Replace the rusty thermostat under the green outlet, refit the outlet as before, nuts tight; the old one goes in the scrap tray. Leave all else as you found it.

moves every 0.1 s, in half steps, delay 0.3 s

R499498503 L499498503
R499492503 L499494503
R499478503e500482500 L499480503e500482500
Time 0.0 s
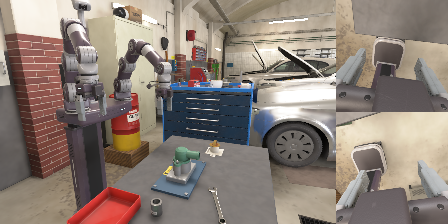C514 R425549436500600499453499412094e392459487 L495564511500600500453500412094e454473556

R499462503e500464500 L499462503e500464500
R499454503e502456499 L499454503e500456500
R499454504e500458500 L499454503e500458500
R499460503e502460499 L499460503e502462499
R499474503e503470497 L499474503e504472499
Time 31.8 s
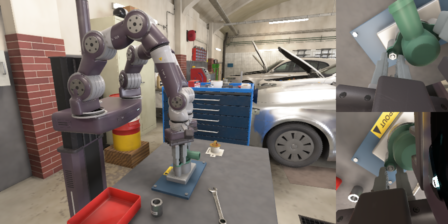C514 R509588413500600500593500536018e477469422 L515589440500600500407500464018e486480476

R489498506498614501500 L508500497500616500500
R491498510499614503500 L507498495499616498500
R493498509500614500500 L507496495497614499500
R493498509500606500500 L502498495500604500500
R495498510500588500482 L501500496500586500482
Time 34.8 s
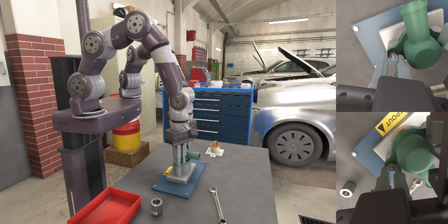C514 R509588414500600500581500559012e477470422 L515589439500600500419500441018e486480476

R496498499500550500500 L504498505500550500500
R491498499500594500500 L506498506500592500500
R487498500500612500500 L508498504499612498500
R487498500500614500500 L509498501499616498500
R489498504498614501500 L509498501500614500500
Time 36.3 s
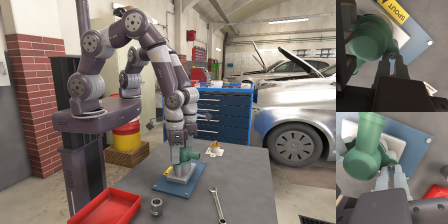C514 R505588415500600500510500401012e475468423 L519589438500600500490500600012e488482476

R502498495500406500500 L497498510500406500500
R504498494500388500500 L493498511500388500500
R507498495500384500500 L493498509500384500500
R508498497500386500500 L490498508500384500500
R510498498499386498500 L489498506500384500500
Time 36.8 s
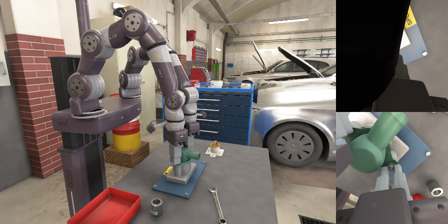C514 R506588414500600500554500416012e476468423 L519589439500600500446500584012e488481476

R509498501501384497500 L488498502498384501500
R510498503502386499500 L490498502498386501500
R508498505500396500500 L491498499498396501500
R506498506499412498500 L493498498500412500500
R504498505501450497500 L496498499500448500500
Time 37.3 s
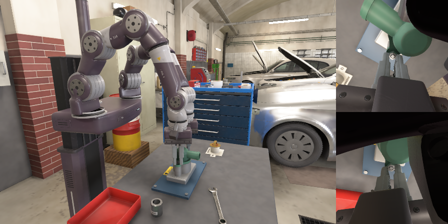C514 R508588413500600500600500510012e476469422 L516589440501600500400501491012e487480477

R501500504502482499510 L498498501498482501510
R499500503500498500506 L499498503498498501506
hold
R499498503
R499496503499508498500 L498498501500508500500
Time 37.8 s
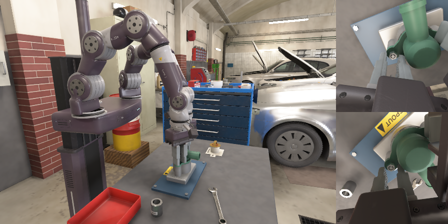C514 R509588414500600501581500559021e477470422 L515589439500600500419500441022e486480476

R494498500499548498500 L501498504500550500500
R489498498500592500500 L506498504499594498500
R489498500500612500500 L510498503499612498500
R488498502500616500500 L510498503500614500500
R489498504500616500500 L509498501502616499500
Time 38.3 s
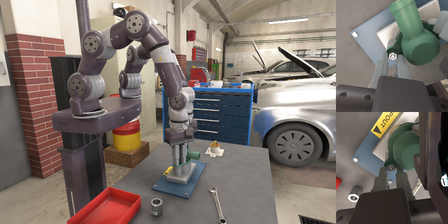C514 R509588413501600500593499536018e477469422 L515589440500600500406500465018e486480477

R489498506501616502500 L508498499499616498500
R490498508501614502500 L505498496499614498500
R491498510498614501500 L504498494500614500500
R493498509498604501500 L504498494500604500500
R495498508500588500482 L502500495500588500482
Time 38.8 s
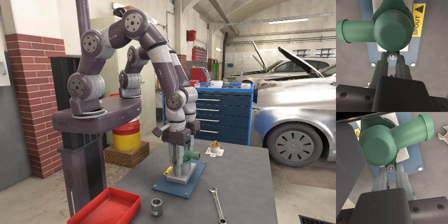C514 R506588414500600500575500434018e476469422 L518589439500600499425500566018e488481477

R498498507500552500500 L499500498499552498500
hold
hold
R501498502500490500500 L497498503500492500500
R501498497500450500500 L496498506500450500500
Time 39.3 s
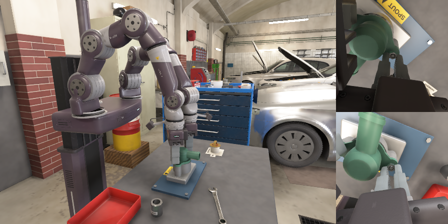C514 R505588415500600499510499400012e475468423 L519589438500600500490500600012e488482476

R502498495502408499500 L495498508498406501500
R504498494502388499500 L493498509498388501500
R507498495500382500500 L490498508500382500500
R509498497499384498500 L489498506500382500500
R510498498501384497500 L489498504498384501500
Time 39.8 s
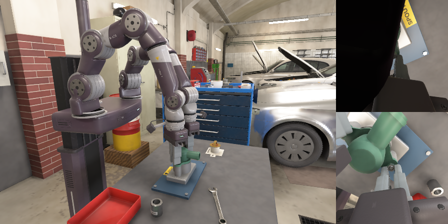C514 R506588414500600500554500416012e475468423 L519589439500600500447501585012e488481476

R509498501501382497500 L488498502498382501500
R510498503499384498500 L489498500498384501500
R508498505500394500500 L490498497498394501500
R506498506502414499500 L492498496498412501500
R504498505502450499500 L495498498498446501500
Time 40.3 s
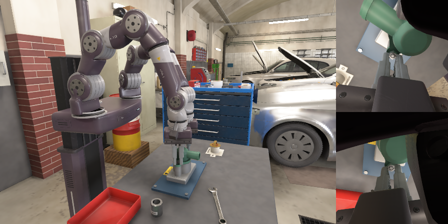C514 R508588413500600500599500510012e476469422 L516589440501600501400501491012e486480477

R501498504500482500510 L498498501498480501510
R499498503499498498506 L500500500498496501506
hold
hold
R496498501500508500500 L499498503499508498500
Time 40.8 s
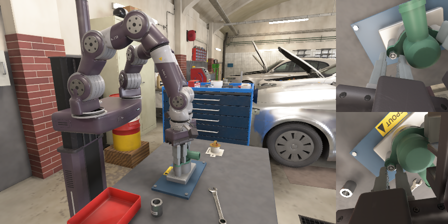C514 R510588414500600500580500559022e477470422 L515589440500600501419501442022e486480476

R494498500500550500500 L501496504499550498500
R491498499500594500500 L506496504500592500500
R489498500500612500500 L508498505500612500500
R490498502500614500500 L510500503500614500500
R489498504500614500500 L509498501500616500500
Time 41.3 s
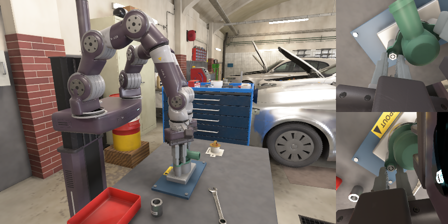C514 R509588413500600500593500536018e477469422 L515589440501600500407501465018e486480477

R489498506499616503500 L508498499500616500500
R490498508499616503500 L507498495499616498500
R493498509500614500500 L504498494499614498500
R493498509500604500500 L502498493500604500500
R495498508500588500482 L500498494500588500482
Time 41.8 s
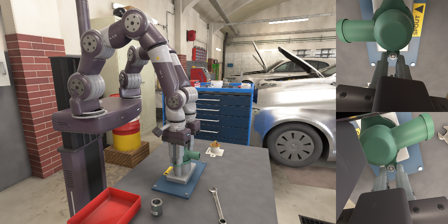C514 R506588414500600500575500434018e476469422 L518589439500600500425500567018e488481477

R496498508500552500500 L499500498499552498500
R499498504500518500500 L500498500499518498500
R499498503
R498498501500492500500 L499498503498490501500
R499498498500450500500 L498498507498450501500
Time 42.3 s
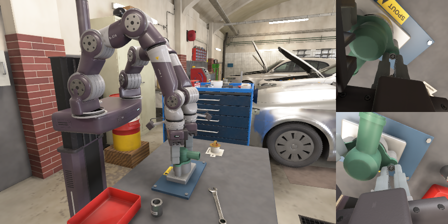C514 R505588416500600500510500401012e475468423 L519589438500600500490500600012e488482476

R502498495500406500500 L497498510500408500500
R504498494500388500500 L495498510500388500500
R507498495499386498500 L493498509500384500500
R508498497499384498500 L492498507500384500500
R508498499499384498500 L489498506500384500500
